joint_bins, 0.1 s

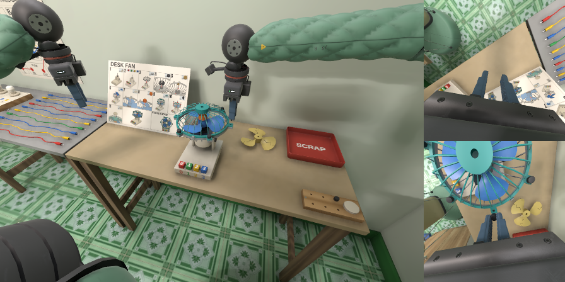R joints 110 15 -98 107 -73 82 -6, 627 149 201, 1 0 -100, 100 9 1, 12. L joints 133 100 -106 125 100 -114 -12, 459 604 247, 0 0 -100, 65 76 0, 28. Torso joints 520. Camera 138 36 508, 71 27 -65, 36 -93 0

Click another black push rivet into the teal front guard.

127 128 128 128 127 127 128 1 128 128 128 128 128 128 128 66 128
